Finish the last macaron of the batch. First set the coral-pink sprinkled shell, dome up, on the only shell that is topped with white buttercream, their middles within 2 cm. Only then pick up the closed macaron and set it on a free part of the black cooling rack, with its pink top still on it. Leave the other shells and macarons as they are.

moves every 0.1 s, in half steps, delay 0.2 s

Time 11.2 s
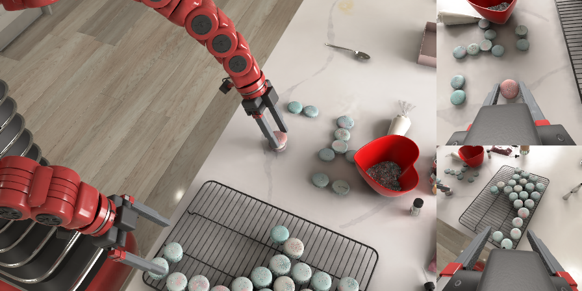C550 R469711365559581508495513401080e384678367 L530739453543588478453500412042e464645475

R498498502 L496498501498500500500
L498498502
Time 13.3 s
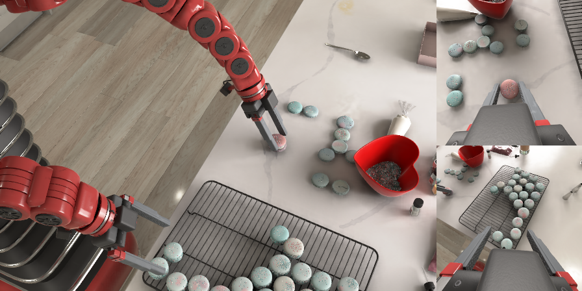C550 R469711365559581508495513401080e384678367 L529742453542588477452500412042e464648474

hold
hold
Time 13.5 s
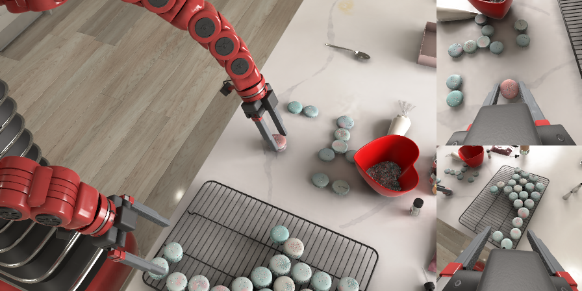C550 R469711365559581508495513401080e384678367 L529742453542588477452500412049e464648474

L499500506502500502500
L499510506505500509500
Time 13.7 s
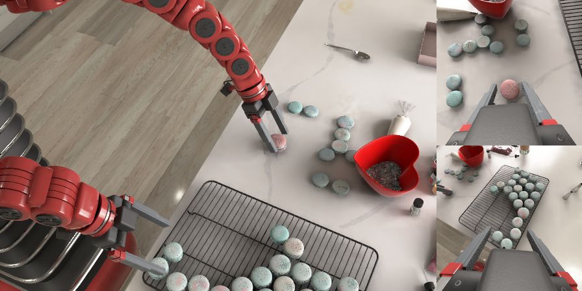C550 R469711365559581508495513401080e384678367 L530743453542588477452500412055e464648474

L499518504508500513500
L498520500508500515500
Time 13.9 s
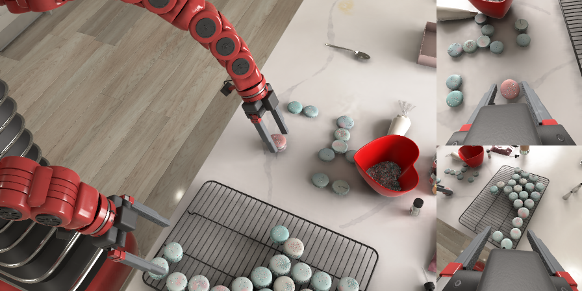C550 R469711365559581508495513401080e384678367 L529743453541589478452500412055e464648474

L494516497506500511500
hold
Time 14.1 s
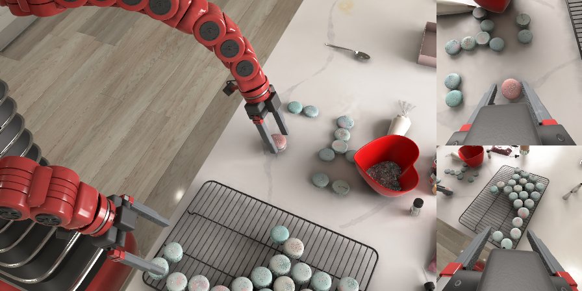C550 R469711365559581508495513401080e384678367 L530745453536591480452500412055e465650472

hold
hold
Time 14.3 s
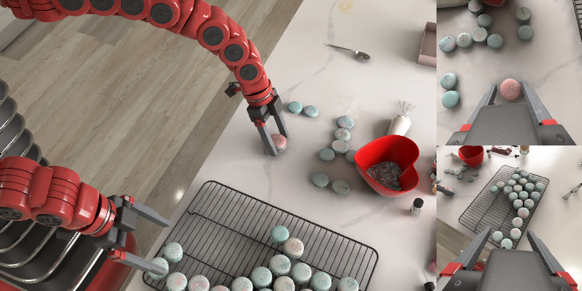C550 R469711365559581508495513401080e384678367 L529747453533593482452500412055e466653470

hold
hold
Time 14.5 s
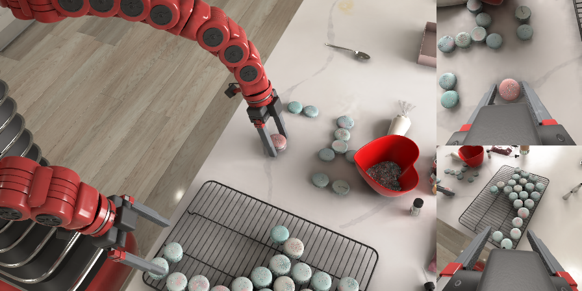C550 R469711365559581508495513401080e384678367 L529747453533593482452500412055e466653470

hold
hold
L499498504
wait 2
